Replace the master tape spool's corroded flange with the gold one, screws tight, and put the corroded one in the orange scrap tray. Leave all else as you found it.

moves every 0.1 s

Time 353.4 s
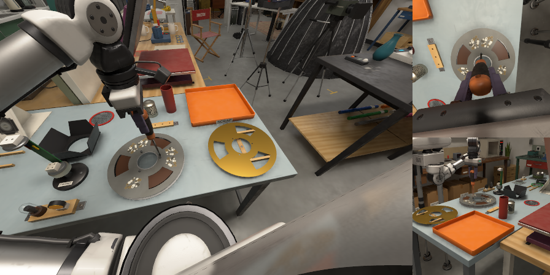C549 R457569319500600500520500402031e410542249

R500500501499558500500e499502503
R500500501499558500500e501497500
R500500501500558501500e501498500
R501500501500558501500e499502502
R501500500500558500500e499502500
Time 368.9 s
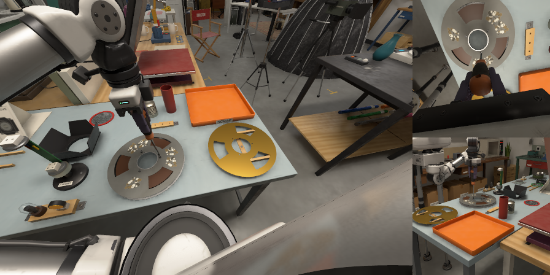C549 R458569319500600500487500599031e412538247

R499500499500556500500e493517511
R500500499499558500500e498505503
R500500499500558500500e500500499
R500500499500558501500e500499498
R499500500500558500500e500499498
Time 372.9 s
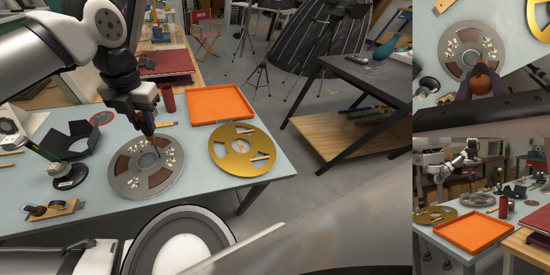C549 R458571319499600499600501497031e414535244

R501502501501442499500e498504501
R501502502501441500500e498503502
R501501501501441500500e500500499
R501501502501441500500e500500500
R500501501501441500500e500501500
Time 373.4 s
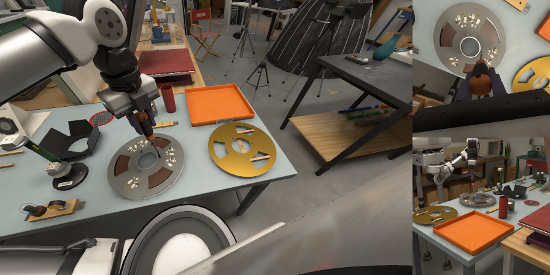C549 R458571319500600499563501578031e414535245

R500501502501442500500e499502501
R500500501501442500500e498503502
R500500502501445500500e500500501
R500500501500464500500
R500500501500485500500e501499500
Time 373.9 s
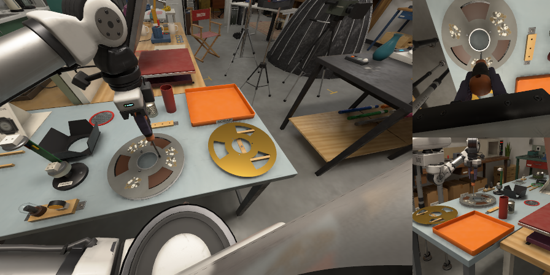C549 R458571320500600499466501594031e414535245

R500500500
hold
R500499500
R500495500
R499491499500502500500
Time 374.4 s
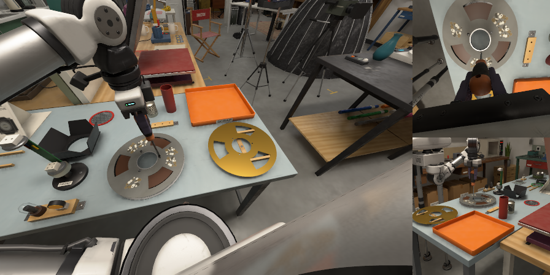C549 R458570320500600500464500593031e414535245

R493493495500508500500
R485497490500514500500
R480500487500518500500
R478500485500519501500e494515483
R478500485500520501500e498508479
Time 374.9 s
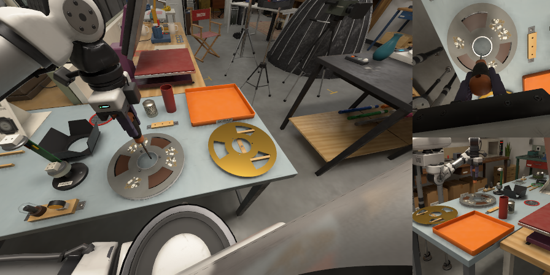C549 R451568315500600500487500599031e411541240

R480500486500523500500e502502477
R487500491500536500500e504498483
R495500496499549501500e501500494
R499500499499556501500e500500499
R500500500500558500500e499502500
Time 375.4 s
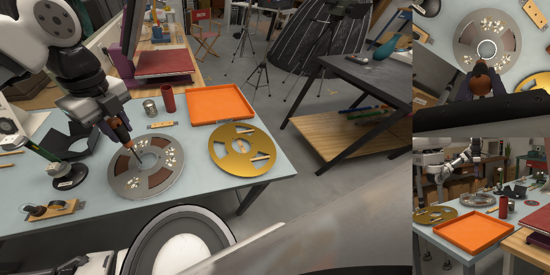C549 R445568311500600499554501584031e412542234

R499500499500558500500e500500498
R499500499500559500500e501499498
R499501500500559501500e501499498
R500500500500558500500e501499498
R499500500500558500500e499502500
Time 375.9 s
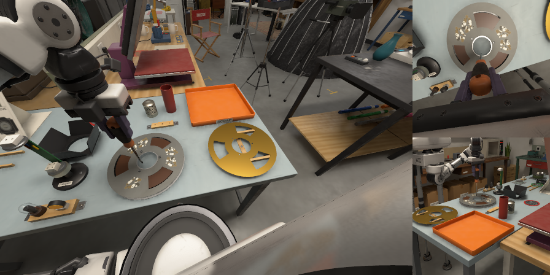C549 R445569311500600500600500497031e412542233

R499500500500558500500e500501500
R499500501500559500500e499501501
R499500501500559501500e500499500
R499500501500558501500e501498499
R500501500499558501500e501499500
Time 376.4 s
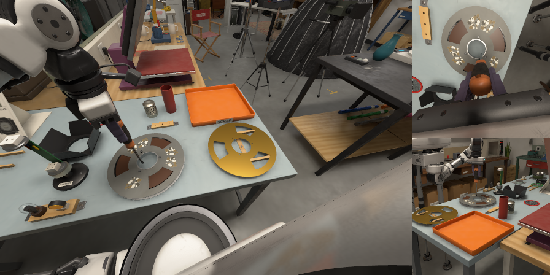C549 R444569311500600501549501413031e412542233

R500500501499558500500e498503503
R500500501500559500500e499501502
R500500501500559500500e500500501
R501500501500558501500e501498500
R501500501500558501500e501498500
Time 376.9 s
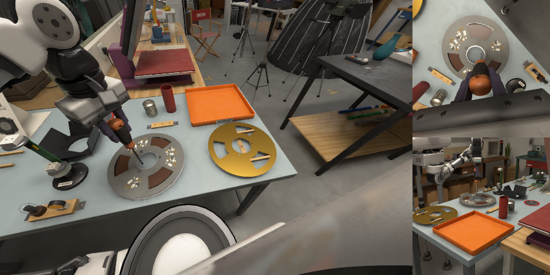C549 R445569311500600500450500413031e411542234

R501500501500559500500e501498500
R501500500499559500500e498502502
R501500500499555501500e498503503
R500500500500535501500e499502502
R500500500500514500500
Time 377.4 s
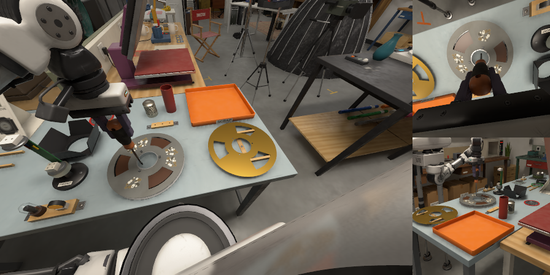C549 R445569311500600500401500487031e411543235

hold
hold
R498501496
R496501491
R495502488
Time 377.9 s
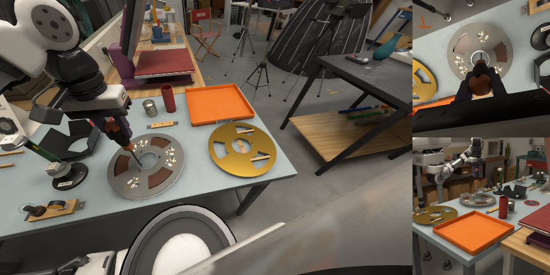C549 R444569310500600500401500489031e411544233

R495502488
R497502493
R499503497500499500500
R500506500500494500500
R499508500500485500500e505492491
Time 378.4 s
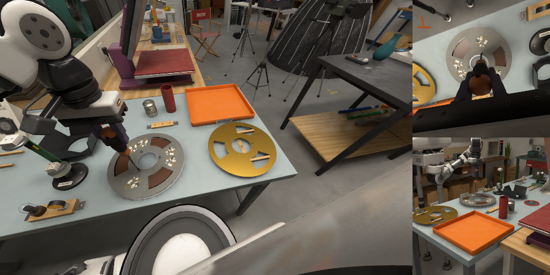C549 R443571307500600500401500488031e411546229

R499505500500467500500e512480486
R499504500500452500500e514477485
R499504500500444499500e507490492
R499504500500442499500e501499498
R500504500500441499500e500501499
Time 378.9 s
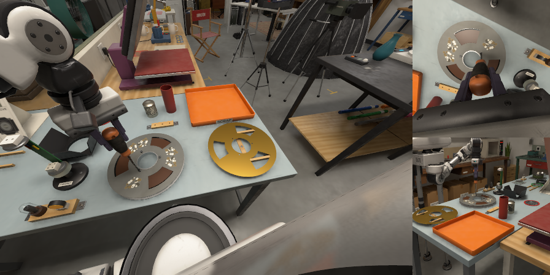C549 R442572307500600500440500420031e415539225

R500504499500441499500e501500498
R500504499500441499500e499503499
R500504500500442499500e499503499
R501504500500442499500e498504500
R501504500501441499500e499503499
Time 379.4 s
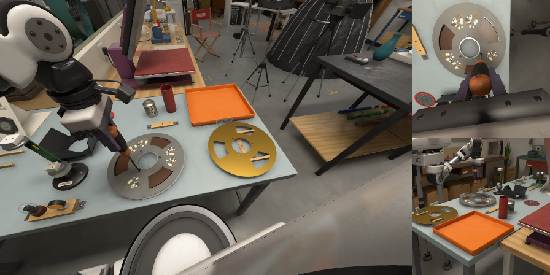C549 R442572306500600500528500404031e415539225

R501504500501441499500e500501497
R501504500501441499500e499503498
R502504500501441500500e498504499
R502504501501442500500e498504500
R501504501501442500500e499503499
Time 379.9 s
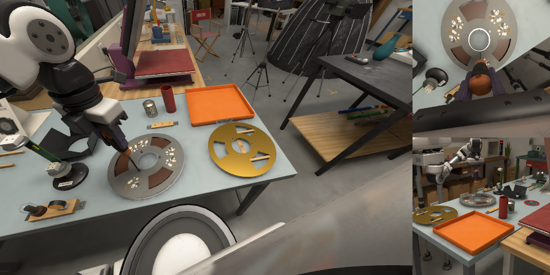C549 R443572306499600499599501485031e415539224

R501504501501441499500e499503499
R501504501501441500500e498504499
R501504502501441500500e499502499
R500503502501442500500e498503500
R500503502501441500500e499502500
